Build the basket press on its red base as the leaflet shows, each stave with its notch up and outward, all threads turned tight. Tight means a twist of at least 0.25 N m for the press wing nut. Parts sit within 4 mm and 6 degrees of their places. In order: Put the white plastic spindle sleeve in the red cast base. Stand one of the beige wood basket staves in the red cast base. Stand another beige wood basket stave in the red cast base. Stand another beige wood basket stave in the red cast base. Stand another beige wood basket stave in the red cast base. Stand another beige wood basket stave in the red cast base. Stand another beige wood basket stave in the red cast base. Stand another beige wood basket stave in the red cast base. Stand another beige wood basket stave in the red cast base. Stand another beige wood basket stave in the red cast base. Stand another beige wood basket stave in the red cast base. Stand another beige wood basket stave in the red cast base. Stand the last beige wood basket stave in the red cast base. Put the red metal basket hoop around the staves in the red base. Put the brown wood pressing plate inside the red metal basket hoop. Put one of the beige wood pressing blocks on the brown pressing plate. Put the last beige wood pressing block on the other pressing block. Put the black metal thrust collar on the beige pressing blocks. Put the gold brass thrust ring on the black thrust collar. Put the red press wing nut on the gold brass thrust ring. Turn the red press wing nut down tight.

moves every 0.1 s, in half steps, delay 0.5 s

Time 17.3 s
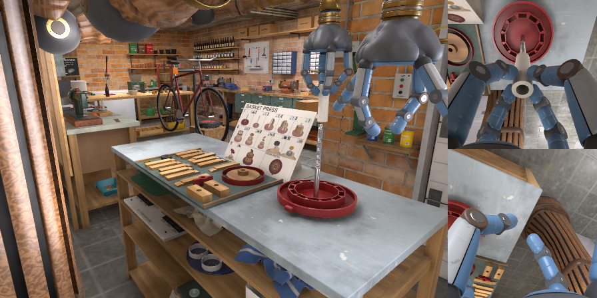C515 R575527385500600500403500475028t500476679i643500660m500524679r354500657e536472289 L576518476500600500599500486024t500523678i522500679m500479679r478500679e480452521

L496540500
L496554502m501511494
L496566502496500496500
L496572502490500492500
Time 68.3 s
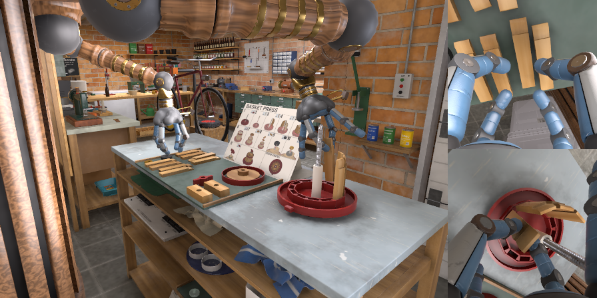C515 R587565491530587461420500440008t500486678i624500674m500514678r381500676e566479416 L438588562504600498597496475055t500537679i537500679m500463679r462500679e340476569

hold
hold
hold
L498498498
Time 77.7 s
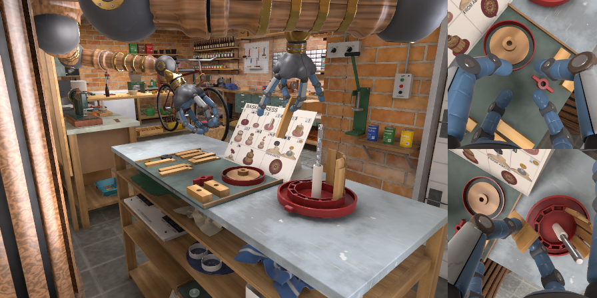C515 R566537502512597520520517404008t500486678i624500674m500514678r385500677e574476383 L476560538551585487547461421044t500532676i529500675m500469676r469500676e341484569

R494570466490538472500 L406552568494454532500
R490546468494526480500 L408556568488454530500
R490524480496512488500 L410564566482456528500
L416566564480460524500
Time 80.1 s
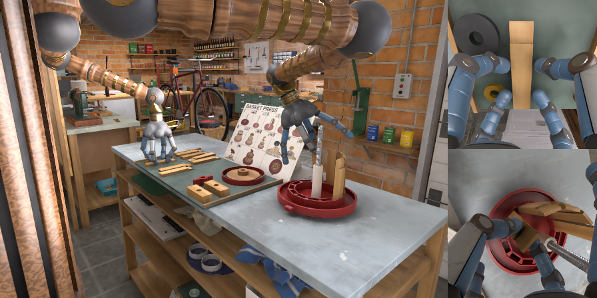C515 R578569495545588483461503408008t500486678i616500677m500514678r385500677e569483408 L424602577500600500599500485056t500538679i538500679m500462678r463500678e330487563

R518512488506500512500 Lt500495500i495500500m500506500r505500500
R510516494504500506500 Lt500497497i493501495m499506496r505499496
R502516496 Lt500493494i486502491m498512492r511499492
R500512498 Lt500489493i481502489m498516490r516498490
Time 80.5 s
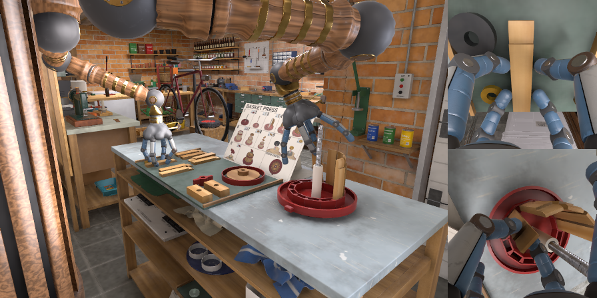C515 R580570495539591486460503408008t500486678i616500677m500514678r385500677e570485403 L425603576500600500599500485052t500535679i535500679m500464679r464500679e331488563

Li484503493m498514493r515498493
R500500496 Li487506494m496511495r513495494
Rt500512493m499484491 Li489509495m494509496r511493495
L500498496i489511495r511492496
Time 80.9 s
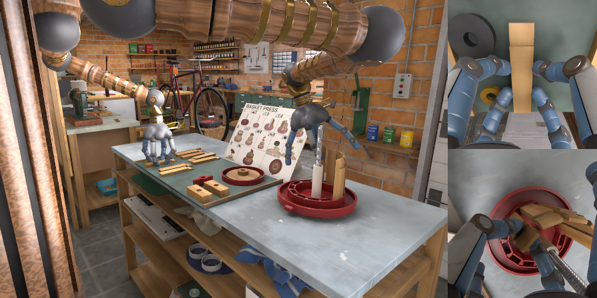C515 R582574494533594489460503408008t500486678i616500677m500514678r385500677e571487399 L425603576500600500599500485044t500532678i531498678m502469678r469501678e331488563

Lm493509497
Li488512495r511492496
Rt500506497m499492496 L502478496i488513494m492509496r511491495
Rt500499500m500499500 L508442492500502498500
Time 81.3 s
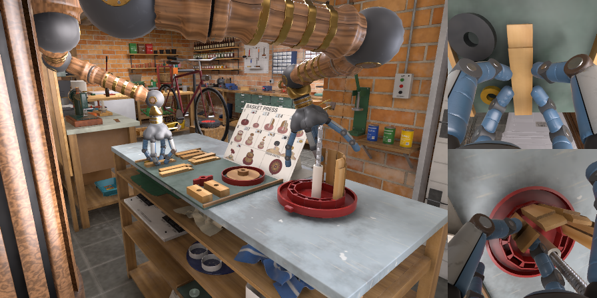C515 R582575494533594489460503408008t500486678i616500677m500514678r385500677e571488399 L425603576500600500599500485039t500530677i528495676m504472676r472504676e331488563

Rm500501500 L530420474498512494500i488514493m491510495r511490494
Rt500498500m500502500 L564420452496524490500e524474516
R500482498t500499499m500502499 L586428436496532486500e536488520
R502448502500498502500t500498500m500503500 L594432430496536484500m490509496r511489495
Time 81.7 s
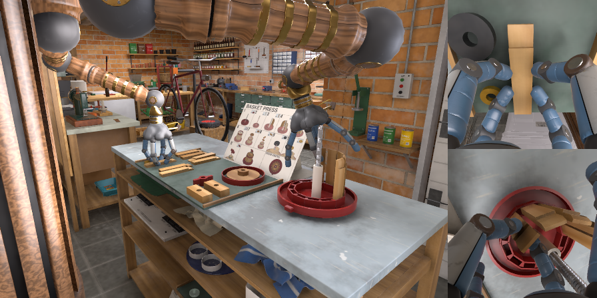C515 R582575494533594489460503408009t500486678i616500677m500514678r385500677e571488399 L425602576500600500599500485039t500530677i529496677m504472676r472503677e330488563

R488412506500486506500t500494500i512500494m500507500r487500494 L594436430496536480500
R464390508500466514500t500494501i517500491r480500489e508448486 L594440428496536474500i488514495m489509496r511488495
R446380508508446512500i517500490r477500486e510452460 L594442426494536468500
R434380506526434506500i516500489m500503501r484500489e514464422 L596444424494534464500
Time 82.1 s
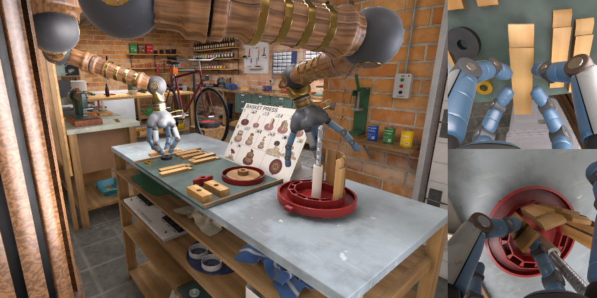C515 R582573494533594489460503408013t500483678i616500677m500516678r385500677e571487399 L437585567507600498595492470039t500531677i529496676m504472676r472503676e333481566

R424390506536426504500t500499500i514500489r488500491e512480406 L598444426496534460500i488514494m488510495r511487494
R414408508536422504500i511500492r493500494 L600448422498534456500
R406422516532420510500i507500494r495500496 L600444428500532454500t501490495m487510495
R398440522524418516500 L596444430500530452500
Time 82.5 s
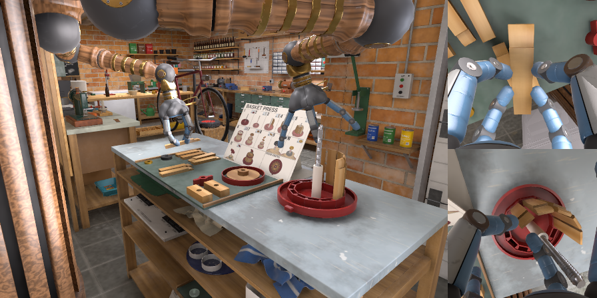C515 R576552496528596499484503401025t500477679i630500669m500522678r367500668e573476394 L459572552524597491580475446039t500530677i529496677m504472676r472503676e341481569

R390454530520418524500r496500496 L594440432502528450500
R382466534520420532500i504500496r497500497e496574514 L590436432504526448500
R390474530524432530500i505500496e492588520 L578442440506522454500
R414480520530450520500r497500497e488590508 L558452452506516464500
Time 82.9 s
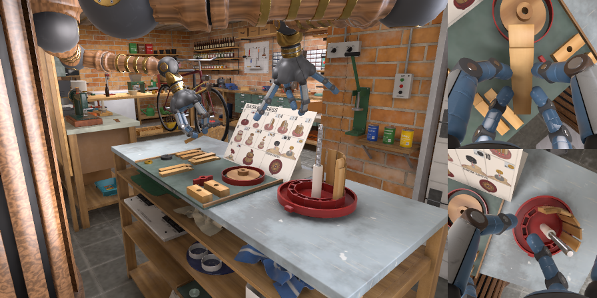C515 R553529501510592538546530416027t500476679i645500658m500523679r357500660e574474375 L484558533551583479549452427039t500530677i529496677m504471676r472503676e346490570

R444486510528468512500i505500496 L536468468504510476500
Ri502500498r496500496 L514486484
R494498498
R498500498502500502500
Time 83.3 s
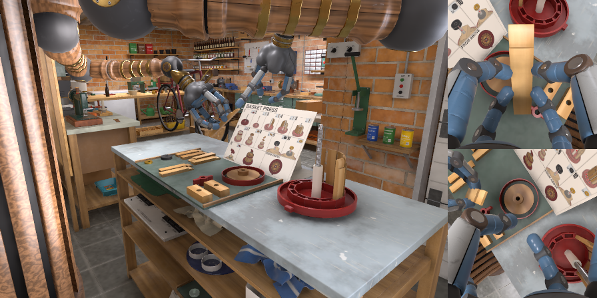C515 R531522508474585546573549452027t500476679i642500661m500523679r357500660e574486376 L502546521570566471519444419039t500530677i529496677m504471676r472503676e352502570

Ri502500498 L498500500498500498500
hold
hold
R492506500
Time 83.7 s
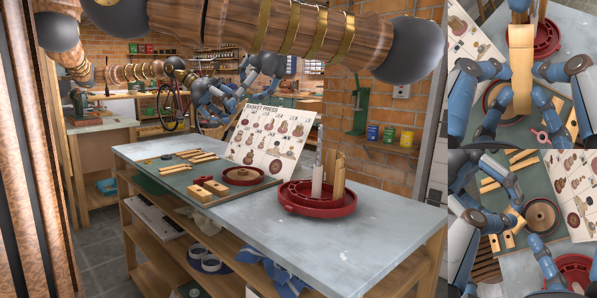C515 R523520509463577551576557469027t500476679i645500659m500523679r357500660e572495375 L507541517575559469510444418039t500530677i529496677m504471676r472503676e355506569

R484518504502502498500
R474534508
R466544510t500502500i502500498m500497500r497500498
R468542510t500501500m500497499
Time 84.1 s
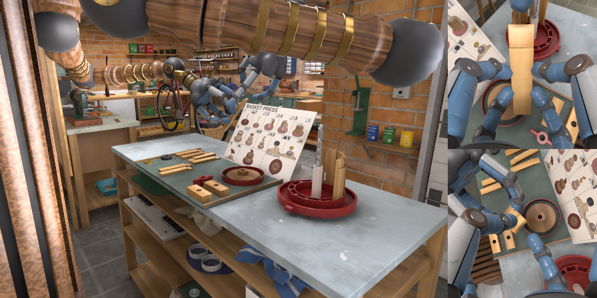C515 R523520509462577552576558469027t500476679i644500659m500523679r357500660e572496375 L507542517575558468509443418039t500530677i529496677m504471676r472503676e354507569

R476534506t500505498i499500500m500492496r501500500
R488516502t500504500i502500498m500496500r499500499
Ri503500497m500497501
Rt500502501 Lt501490495m486510495
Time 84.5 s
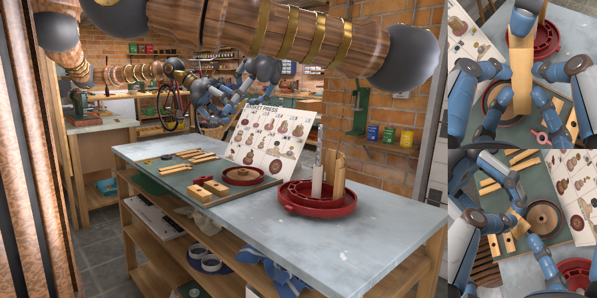C515 R518527512463577553576557469027t500477679i644500659m500523679r356500660e571499377 L507542517575558468509443418039t500530677i529496677m504471676r472503676e354507569

Rt500504501m500496501
Rt500504500m500495500 Lt501490495
Rt500505500m500495500 Lt501490495
R498500496t500502498m500496497 Lt501490495
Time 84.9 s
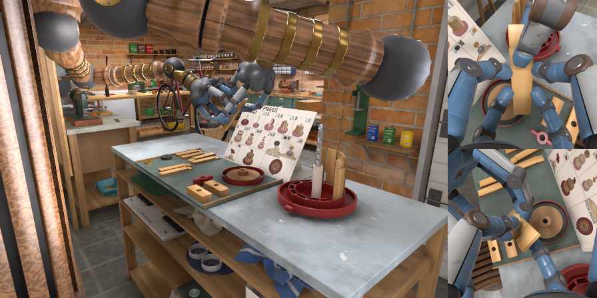C515 R515532513463577553576557469017t500481678i641500662m500518679r354500658e571501378 L507542517575558468509443418039t500530677i529496677m504471676r472503676e354507569

Rt500507496i502500498m500489493r505500504 Lt501490495i488514494
Rt500511493i497500502m499482489r507500506 Lt501490495
Rt500513493i494500505m499482489r508500506 Lt501492496i490505495m496508496r509496496
Ri493500505m499482489r508500506 Lt500497499i497504499m497503499r503497499
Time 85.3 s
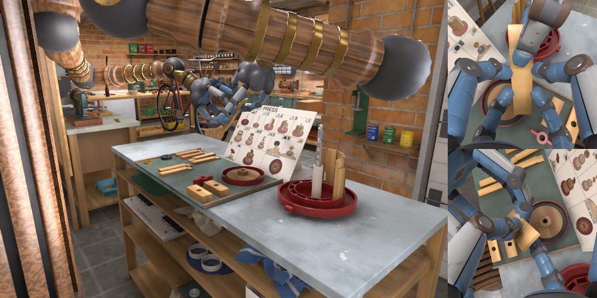C515 R515532513463577553576557469011t500485679i641500662m500515680r354500658e571501378 L507542517575558468509443418039t500530677i529496677m503471676r471503676e354507569

Ri495500503r508500506 Lt500501500i501500500m500499500r499500500
Ri496500503r508500505 Lt500501500i501501500r498499500
Ri494500504r508500505 Lt500502500i502501500m499498500r498499500
Ri493500504r508500505 Lt500502500i502501500m499497500r497499500
Ri497500502r508500505 Lt500506500i507502501m498493501r493498501
